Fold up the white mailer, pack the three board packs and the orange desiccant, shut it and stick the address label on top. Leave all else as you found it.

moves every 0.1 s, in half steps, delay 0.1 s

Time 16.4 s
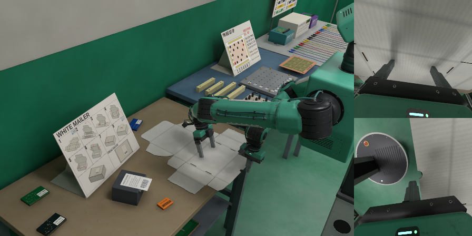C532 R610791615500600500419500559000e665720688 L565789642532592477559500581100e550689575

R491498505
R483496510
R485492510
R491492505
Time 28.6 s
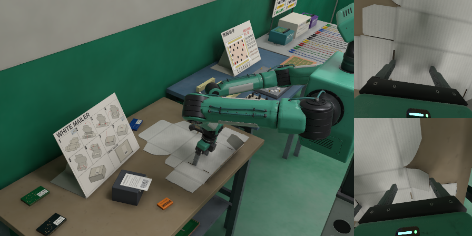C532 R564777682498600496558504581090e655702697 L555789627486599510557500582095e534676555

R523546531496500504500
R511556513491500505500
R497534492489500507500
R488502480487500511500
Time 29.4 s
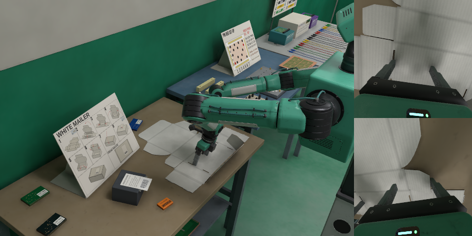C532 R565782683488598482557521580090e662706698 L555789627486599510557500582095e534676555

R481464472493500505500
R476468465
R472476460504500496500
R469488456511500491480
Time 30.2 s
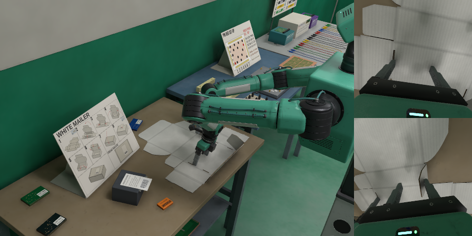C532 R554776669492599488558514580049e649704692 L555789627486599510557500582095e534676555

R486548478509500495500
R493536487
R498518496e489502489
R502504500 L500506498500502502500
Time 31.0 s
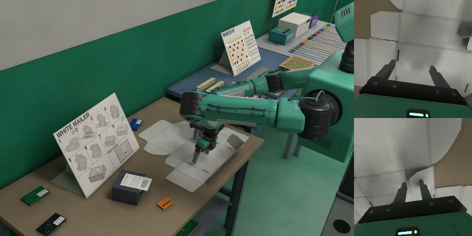C532 R552781667497600495558505581034e644704688 L554782624484598509564503577095e532670552

R564472520502500500500 L516422433485568524460e483450456
R580496485504500500538 L530450417485570524460e486480448
R580512457506500503500 L540480402485572526460e485514436
R563514441506500503500 L546496399485572526460e490544430
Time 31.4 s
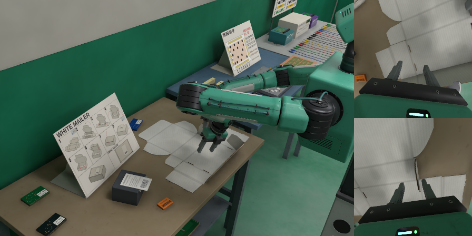C532 R566775671496600497558504582058e656702698 L558765610472595512590521538051e528660541

R527522425506500503500 L550504397485570526470e493560423
R491526418506500503500 L546508403485570526500e498566415
R497542421506500503500 L527538421485570526500e508582414
R518550436506500503500 L507570444487566525500e518590414
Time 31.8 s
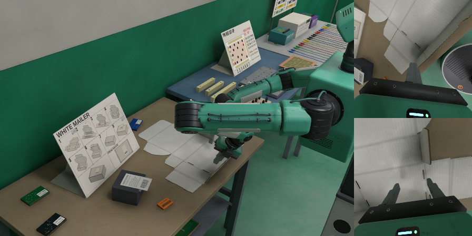C532 R572779656494600502558502582075e658707696 L567764589462590520590541485000e526671524

R521542462 L491588473490548517500e527590427
R510528487 L480588496495528511500e524570452
R504516500 L481560504497514506500e514538482
R502510502 L490526503
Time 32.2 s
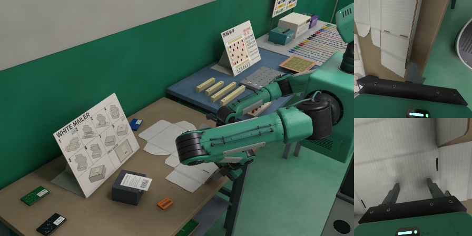C532 R575788647493600505558501582075e657712691 L566781582459587528572550452000e531689509

L498508502
hold
hold
hold
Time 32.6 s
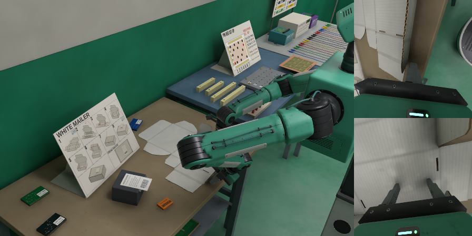C532 R575788647493600504558501582075e657712691 L565785582459587528571550450000e532691509

hold
hold
L500500502
L502500504
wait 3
L482498514
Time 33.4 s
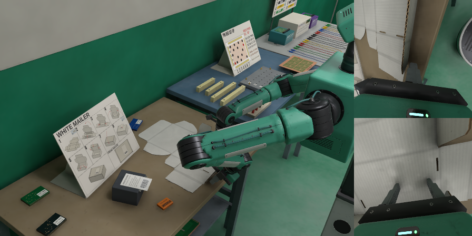C532 R575788647493600504558501582075e657712691 L565785583459587528571550450000e532691509

L466498528500502500512
L478494532
L499490526498500496528
L513488526495500493500
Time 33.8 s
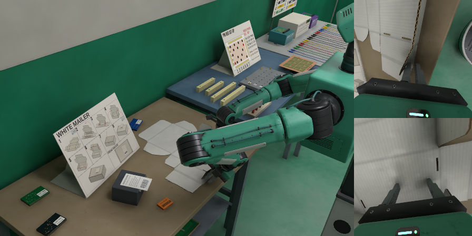C532 R575788647493600504558501582075e657712691 L560785587459587528571550450012e531689511

L519490528493500491533e495490542
L526494533491500487500
L532496538489500487519
L537496545491500489500
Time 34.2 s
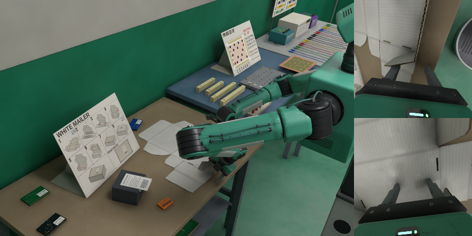C532 R575788647493600504558501582075e657712691 L564783593466591524574542448066e530688518

L539498547493500491500
L539500545e507508557
L534498540500500498460
L520498522500500500460
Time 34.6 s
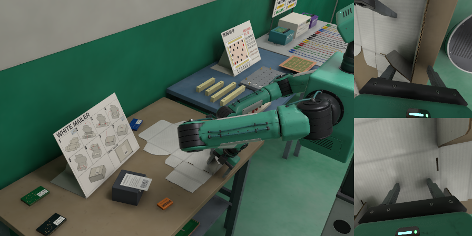C532 R575788647493600504558501582075e657712691 L572783603472594519577534446080e532690531

L507500507500500500460
L500500498500502500460
L500500498500502500469
L500500498500500500500
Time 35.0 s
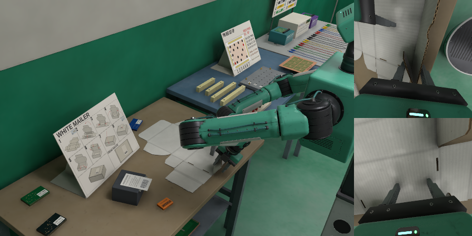C532 R575788647493600504558501582075e657712691 L574783606472594519577534446032e532690534

hold
hold
L502500498498500500540
L500500496498500500540
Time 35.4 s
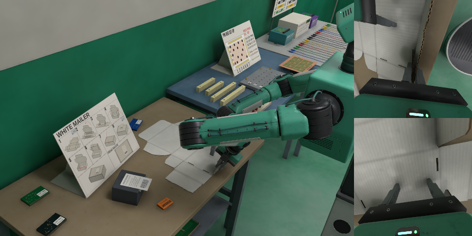C532 R575788647493600504558501582075e657712691 L574783606472594520577535446009e532691534

L499500494500500498540
L490498485498500496540
L477498471495500493525
L463498455489500487500
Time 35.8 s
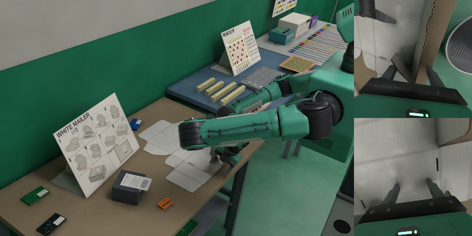C532 R575788647493600504558501582075e657712691 L573783603473595518577532446081e532690532

L452498448488500480500e482456444
L436502460491500487500
L424504479497496494500
L422506499501472494500
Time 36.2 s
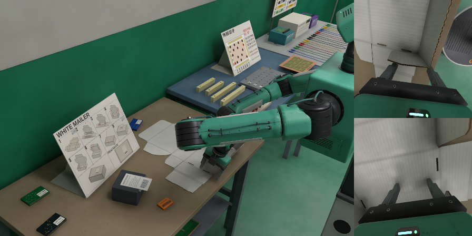C532 R575788647493600504558501582075e657712691 L561783594483598512580521444081e529682521

L423506517501444490510
L430506532502426486500
L436502547504418486500e505518527
L439502553504414486500e506518537
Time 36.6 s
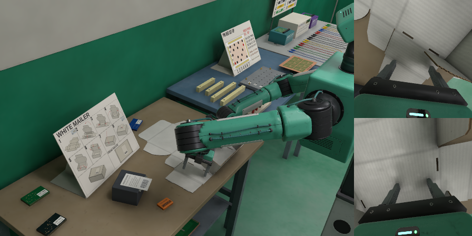C532 R575788647493600504558501582075e657712691 L544785599487599506598513484091e529683518

L443502556504414484500e507520539
L445502556504414484500
L443500558504416484500
L445502554504418486500
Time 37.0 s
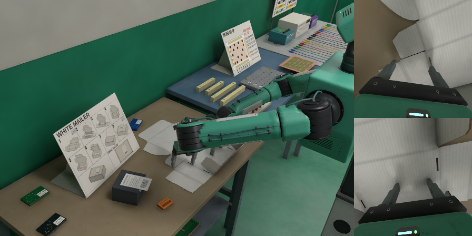C532 R575788647493600504558501582075e657712691 L532785611496600503588502547091e530687526

L450500548503426488500
L470500531501452492500
L486500514500480496500
L498500504502496500500
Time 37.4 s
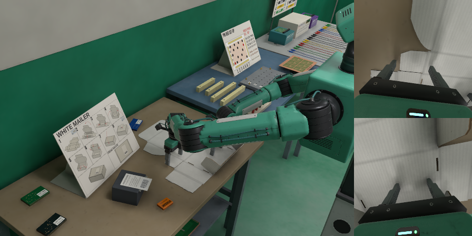C532 R575788647493600504558501582075e657712691 L523786620503600503558496581091e533692534

L500498500e499496506
hold
hold
L500512498500500500500
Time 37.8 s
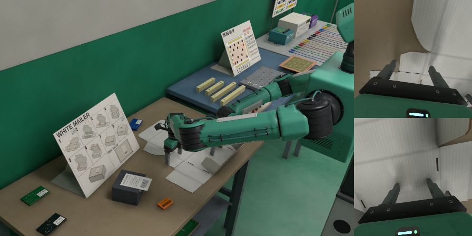C532 R575788647493600504558501582075e657712691 L522786620503600504558495581091e533692534

L498522498
L502522500
L505514505
L507506509
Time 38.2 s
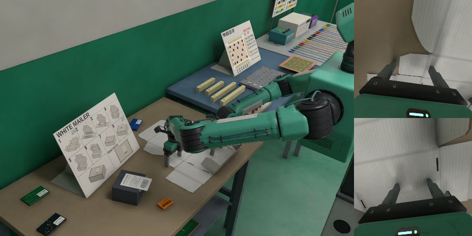C532 R575788647493600504558501582075e657712691 L522790620503600504558495581091e534694535

L511504513
L512500516
L511496513
L507492507
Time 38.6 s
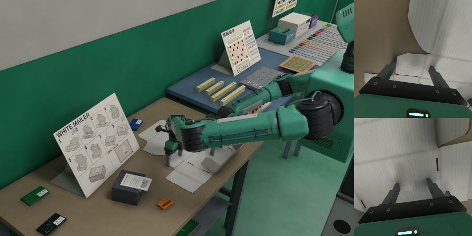C532 R575788647493600504558501582075e657712691 L523790622503600503558496582091e535694537

L507482507
L511468509
L512456514
L520448520e491474507
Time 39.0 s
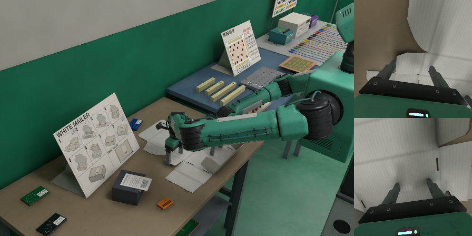C532 R575788647493600504558501582075e657712691 L524785622502600503558496582092e534693537

L520452522
L502482498
L483516470
L480546467504500496500
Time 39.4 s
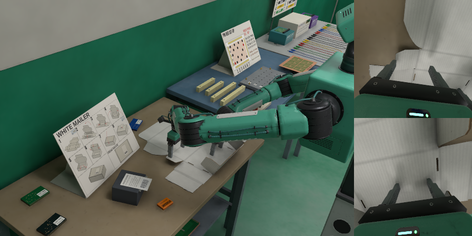C532 R575788647493600504558501581075e657712691 L525779623503600503558496581091e532688537

L491556487509500495500
L505536507511500493500
L512500518513500491500
L512474518515500490500
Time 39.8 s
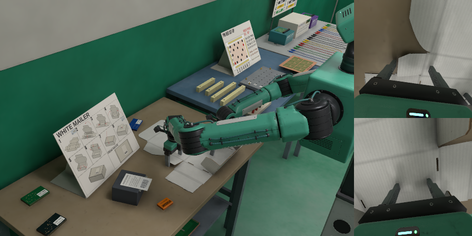C532 R575788647493600504558501582075e657712691 L523788622507599510558488581091e534694533

L512464514515500490500e494492481
L514462516515500490500e494490485
L518460520513500491500
L523462527
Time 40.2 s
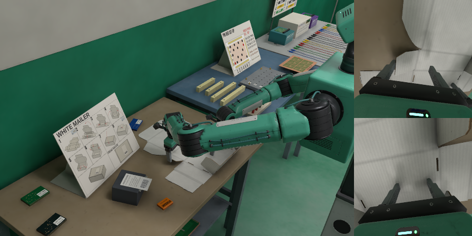C532 R575788647493600504558501581075e657712691 L525781624514597520556475579091e532693529

L526468533
L530478538496500504500
L531488542489500507479
L533510546483500510500
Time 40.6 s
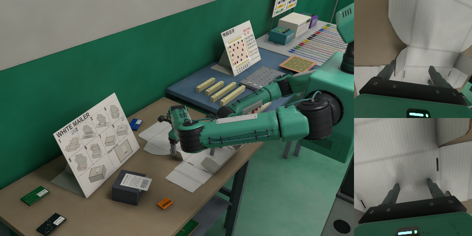C532 R575788647493600504558501581075e657712691 L530775631513597520556476579090e532691532

L533532544480500514465
L530548538482500512500
L523552531487500511485e534518574
L516548520491500507500
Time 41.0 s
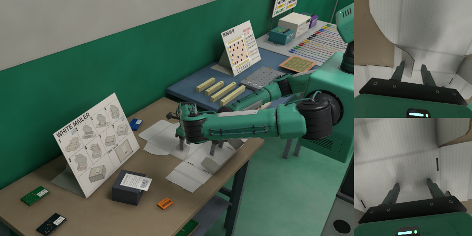C532 R575788647493600504558501581075e657712691 L537783640505600506557492582035e537693548

L509536511
L504522502
L500504498
L492478485
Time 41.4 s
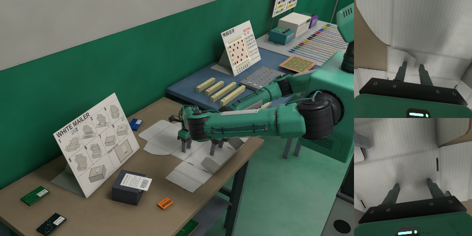C532 R575788647493600505558501581075e657712691 L538788642503600503557496582034e541695556

L479452469
L467448454
L464464447498500498494e475474455
L457480451487500492500e488480484
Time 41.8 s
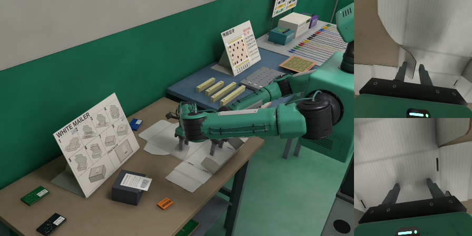C532 R575788647493600504558501581075e657712691 L533780635503600504558495582032e536691548

L454486460479500487500
L472494479483502490500
L491496493
hold
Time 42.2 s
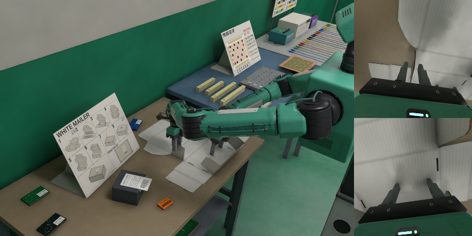C532 R575788647493600504558501581075e657712691 L526778629510599493558500581028e535688547

L500498498500498500481
hold
hold
hold
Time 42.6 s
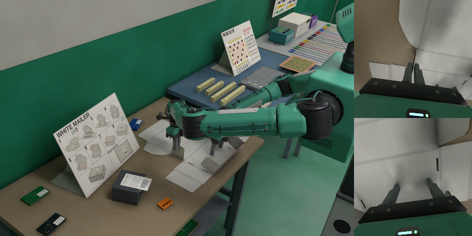C532 R575788647493600504558501581075e657712691 L526777629510599493557500582007e535688547

hold
hold
L502500502502502500500
L504500504502502498497
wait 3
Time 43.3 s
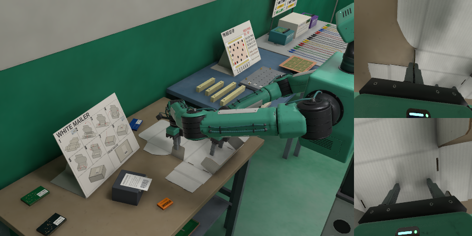C532 R575788647493600504558501581075e657712691 L526778629510599493558499581003e535689547

hold
L502498500500500500497
L504498498500500502500
L515490490505500509500
L529484479512500516505
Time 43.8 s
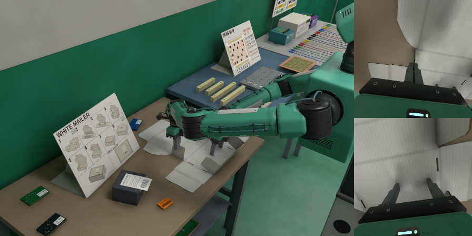C532 R575788647493600504558501581075e657712691 L526778629510599493558500582002e535688547

L540482472514502518500
L545486473514504516500
L545492475514502516500e489490458
L547500475514504516500
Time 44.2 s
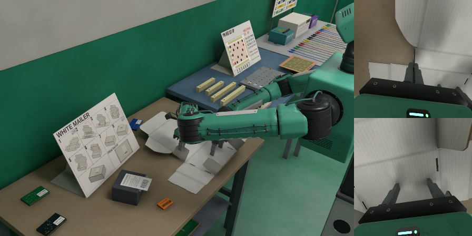C532 R575788647493600504557501582075e657712691 L531775624493600503557501582003e531685536

L549508474514504514500
L552520472512504514505
L549532474512506514500
L545542475511506513500
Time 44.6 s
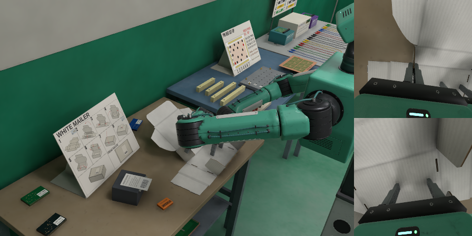C532 R575788647493600504557501582075e657712691 L538774620477596515556500583004e530685528

L539552480512504514500
L530558485512504514500
L517558492505504505500e512530499
L506554501497504494500
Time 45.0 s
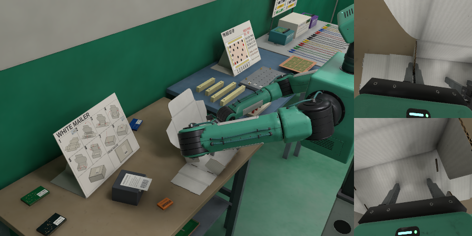C532 R575788647493600504557501582075e657712691 L545779615464590524556500583003e532692524

L499552506492504485500
L497556506488504480500
L497544506486504480500
L498530504486502480505
